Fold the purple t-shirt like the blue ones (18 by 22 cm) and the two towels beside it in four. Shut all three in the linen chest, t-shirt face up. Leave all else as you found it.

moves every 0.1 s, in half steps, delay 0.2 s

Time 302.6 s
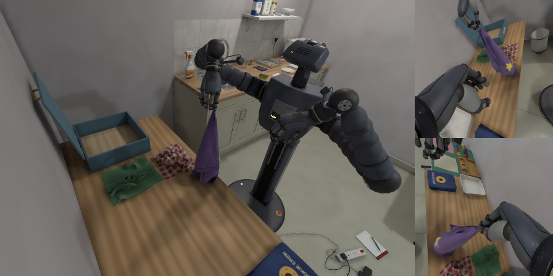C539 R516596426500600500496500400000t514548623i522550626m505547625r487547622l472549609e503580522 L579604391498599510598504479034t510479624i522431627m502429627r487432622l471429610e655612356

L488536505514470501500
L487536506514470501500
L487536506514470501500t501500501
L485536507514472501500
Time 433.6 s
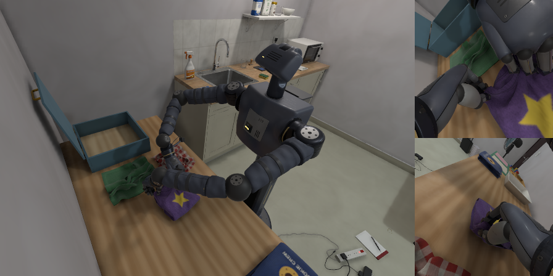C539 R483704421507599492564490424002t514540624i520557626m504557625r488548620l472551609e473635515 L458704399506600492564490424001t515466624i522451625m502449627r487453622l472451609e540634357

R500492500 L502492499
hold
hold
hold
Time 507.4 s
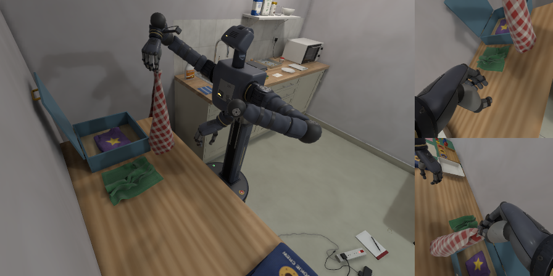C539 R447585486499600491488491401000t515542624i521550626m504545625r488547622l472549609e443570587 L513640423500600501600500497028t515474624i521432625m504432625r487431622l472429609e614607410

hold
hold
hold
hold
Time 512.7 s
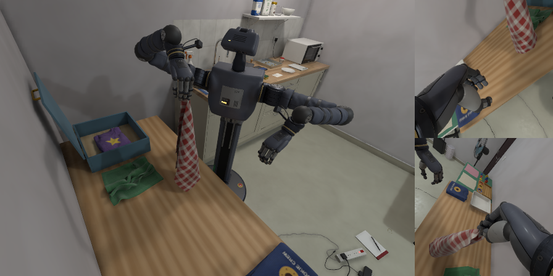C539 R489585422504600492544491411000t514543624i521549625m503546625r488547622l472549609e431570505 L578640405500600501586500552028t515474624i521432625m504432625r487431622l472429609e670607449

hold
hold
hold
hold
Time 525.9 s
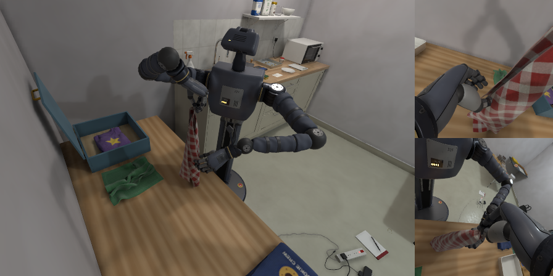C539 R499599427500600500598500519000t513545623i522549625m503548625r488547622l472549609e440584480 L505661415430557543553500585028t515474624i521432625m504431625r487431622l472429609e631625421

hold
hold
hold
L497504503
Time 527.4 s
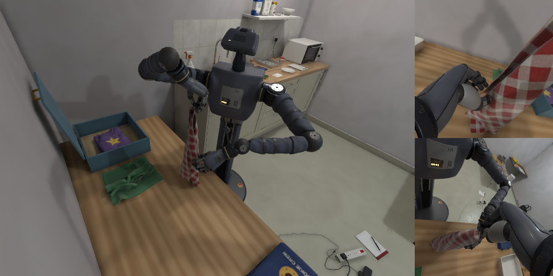C539 R499599427500600500598500519000t513545623i522549625m503548625r488547622l472549609e440584480 L503663416430557543553500585018t515470624i521437626m504437625r487436622l472434609e630627421

Lt500496500i500506500m500505500r500505500l501505500
Lt500496500i500506500m500505500r500505500l500505500
Lt499496500i500506500m500506500r500505500l500505500
L500500500t499496500i500507499m500506500r500505500l500505500
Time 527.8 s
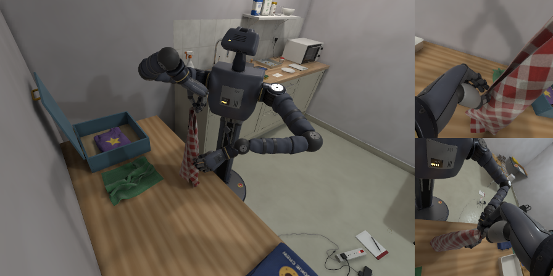C539 R499599427500600500598500519000t513545623i522549625m503548625r488547622l472549609e440584480 L503663416430557543553500585008t516466624i521444626m504443626r487442622l473440609e630627421

Lt500496500m500506499r500505500l500505500
Lt500495500m500506500r500505500l500505500
Lt500493500i500504499m500504500r500505500l500504500
Lt501485495i499508497m500503498
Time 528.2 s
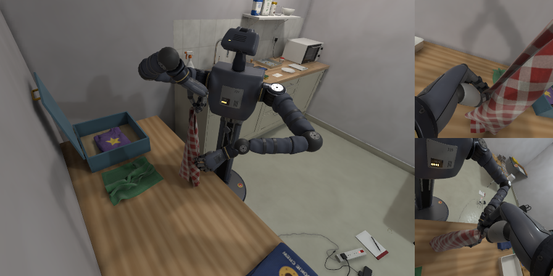C539 R499599427500600500598500519000t513545623i522549625m503548625r488547622l472549609e440584480 L503663416430557543553500585000t515464625i521450626m504450626r487449622l472447609e630627421

Lt504468486i498518492m501508495
Lt506455473i497526486m501513492
Lt507455472i497527485
Lt507456473
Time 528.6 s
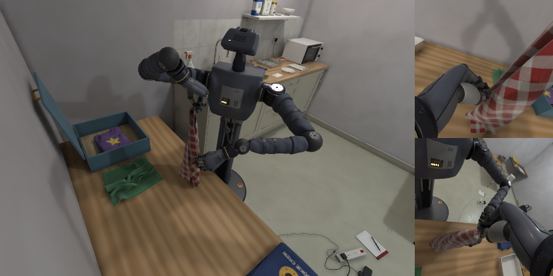C539 R499599427500600500598500519000t513545623i522549625m503548625r488547622l472549609e440584480 L503663416430557543553500585000t514461625i521449626m505452625r487453622l472451609e630627421

hold
Lt507458474i496528485
hold
L502498499
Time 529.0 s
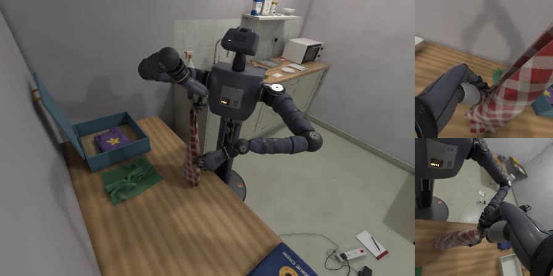C539 R499599427500600500598500519000t513545623i522549625m503548625r488547622l472549609e440584480 L503663416430557543553500585000t514459624i522449626m505453625r487454622l472451609e630627421

L505496493499500498500
R500500500498502501500 L511492488
R500500500498504501500 L520486483497498497500
R501498502500504500500 L524482479498498494500
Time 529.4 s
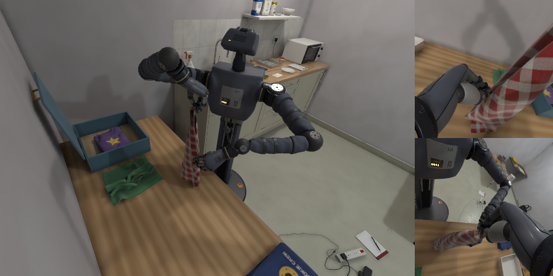C539 R499599427500600500598500519000t513545623i522549625m503548625r488547622l472549609e440584480 L504662416431558543553500585000t515458624i522449626m505453625r487454622l472451609e630626421

R501498502500504500500 L527482479498498494500
R500500500500506500500 L529482478496498495500
R500500500500506500500 L527482479496498495500
R501500502500504500500 L527480482498498494500e517462504
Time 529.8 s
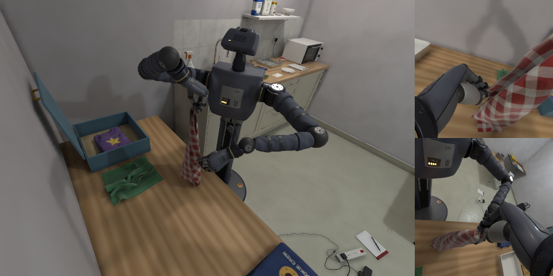C539 R499599427500600500599500516000t513545623i522549625m503548625r488547622l472549609e440584480 L509659411432561541552500586000t515458624i522449626m505453625r487454622l472451609e634620421

R501500502500506500500 L528478484498498494500
R500498500500508500500 L528478484496498495500
R500498500500510500500 L531480487496498493500
R500498500500510500500 L532480488496498493500
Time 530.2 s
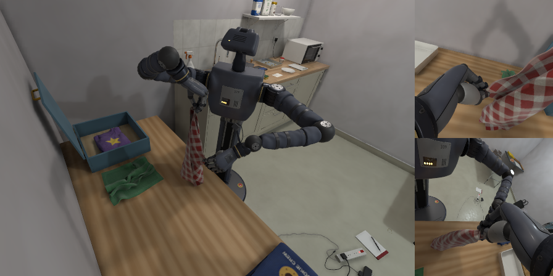C539 R499599427500600500599500510000t513545623i522549625m503547625r488547622l472549609e439584481 L516654406434565538550500587000t515458624i522449626m505453625r487454622l472451609e639612423

R498498501500510500500 L531480489496498493500
R498498501500510500500 L530480492496498493500
R500496500500510500500 L532478494496498493500
R501496502500510500500 L533480495498498494500
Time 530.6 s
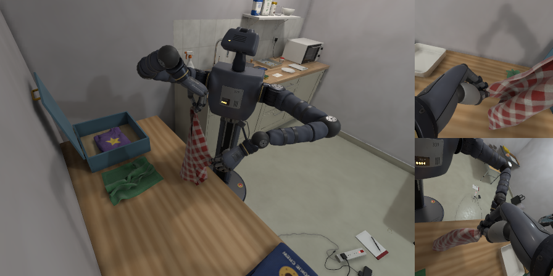C539 R499598427500600500600500503000t513545623i522549625m503547626r488547622l472549609e438584483 L522650404437569535549500587000t515458624i522449626m505453625r487454622l472451609e643608425

R501496502500508500500 L530482498496500495500
R500496500500506500500 L524484497496500495500e519484513
R500498500500506500500 L517488498499498496500
L511494501499498496500
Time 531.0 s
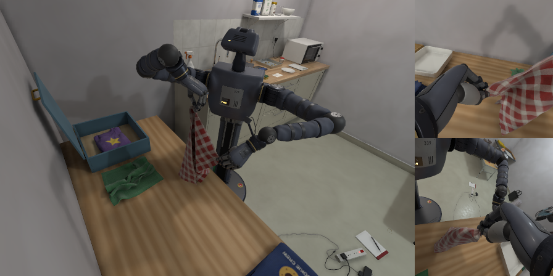C539 R499598427500600500600500496000t513545623i522549625m503547626r488547622l472549609e437583484 L529646403439573533548500588000t515458624i522449626m505454625r487454622l472451609e648605428

L506496500499500498500
hold
hold
hold
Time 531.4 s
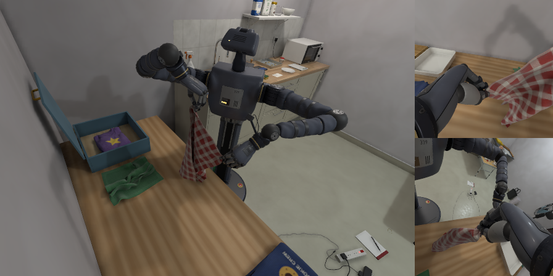C539 R499598427500600500600500494000t513545623i522549625m503547626r488547622l472549609e437583484 L532644402441574531547500588000t515458624i522449626m505454625r487454622l472451609e650603429

hold
hold
hold
hold
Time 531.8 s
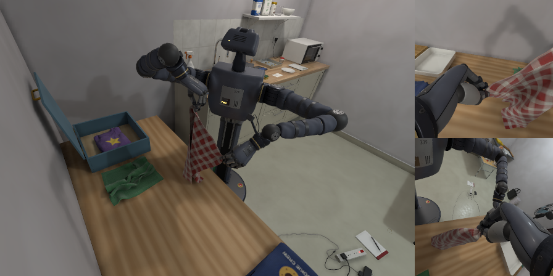C539 R499598427500600500600500494000t513545623i522549625m503547626r488547622l472549609e437583484 L532644402441574531547500588000t515458624i522449626m505454625r487454622l472451609e650603429

R500498500
hold
hold
hold
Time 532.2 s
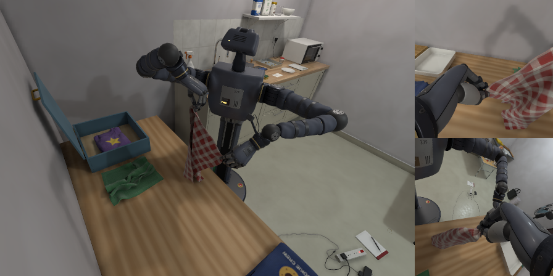C539 R499597427500600500600500494000t513545623i522549625m503547626r488547622l472549609e437583484 L532644402441574531547500588000t515458624i522449626m505454625r487454622l472451609e650603429

hold
hold
hold
hold
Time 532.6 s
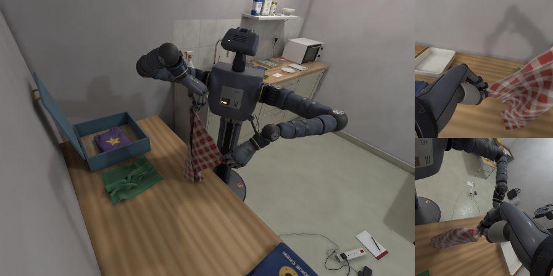C539 R499597427500600500600500494000t513545623i522549625m503547626r488547622l472549609e437583484 L532644402441574531547500588000t515458624i522449626m505454625r487454622l472451609e650603429

hold
hold
hold
hold
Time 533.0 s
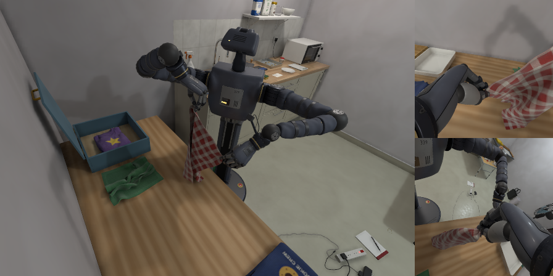C539 R499597427500600500600500494000t513545623i522549625m503547626r488547622l472549609e437583484 L532644402441574531547500588000t515458624i522449626m505454625r487454622l472451609e650603429

hold
hold
hold
hold
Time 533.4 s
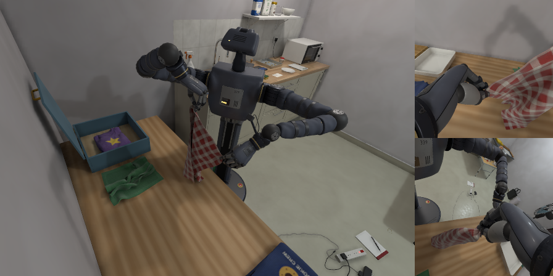C539 R499597427500600500600500494000t513545623i522549625m503547626r488547622l472549609e437583484 L532644402441574531547500588000t515458624i522449626m505454625r487454622l472451609e650603429

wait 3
R500500500500504500500 L506496500499500498500
R500500500500506500500 L513490502
R501498502500506500500 L518484503499500496500
R501496502502508499500 L524480503498500494500
R500498503500510500500e495492510 L525478502496500493500
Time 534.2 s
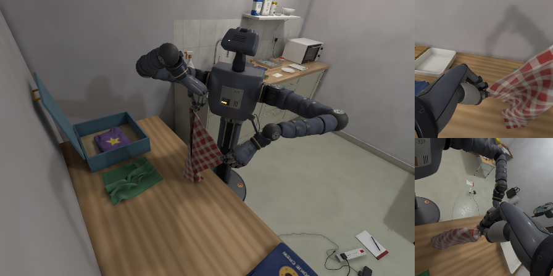C539 R499597427500600500600500491000t513545623i522550625m503547626r488547622l472549609e436583485 L534643402442575531547500588000t515458624i522449626m505454625r487454622l472451609e652603431

R498498501500510500500e495492512 L525478502496498493500
R500498500499508498500e497494508 L523476502496498493500
R500498500499508498500 L523476502498500494500
R500498500500510500500 L521474500498500494500
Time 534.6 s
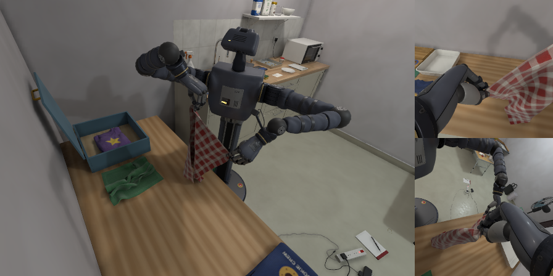C539 R499597427500600500599500485000t513545623i522550625m503547626r488547622l472549609e435582487 L539639403445578529546500589000t515458624i522449626m505454625r487454622l472451609e655601433

R500498500500510500500 L521474500496500493500
R500498500500510500500 L521472500496500493500
R500500500500510500500 L518472500496500493500
R498500501500510500500 L516470500495500494500
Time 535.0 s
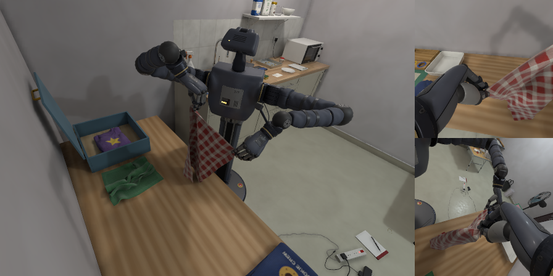C539 R499597427500600500597500478000t513545623i522550626m503547626r488547622l472549609e434581488 L545633403450582526546500589000t515458624i522449626m505454625r487454622l472451609e658598436

R498498501500512500500 L514470498496500493500
R500498500500512500500 L511470498496500493500
R499500498500510500500 L510468499496500493500
R499500498500508500500 L510468499496502493500e497480503
